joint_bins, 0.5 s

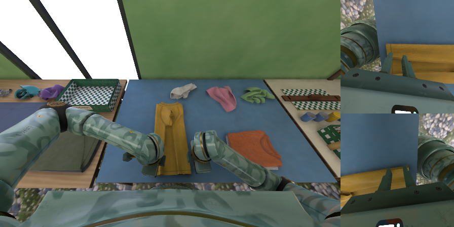R joints 19 24 -54 134 134 164 78, 252 -108 843, -1 0 -100, -99 -10 1, 30. L joints 71 23 -107 129 87 -103 42, 244 63 838, -1 0 -100, 98 -19 -1, 26. Torso joints 344. Base. Head 0 54. Camera 136 0 1370, 58 0 -81, 0 -100 0

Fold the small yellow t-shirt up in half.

120 117 114 123 117 120 157 64 121 137 123 134 116 128 165 66 128 128 128 128 128 128
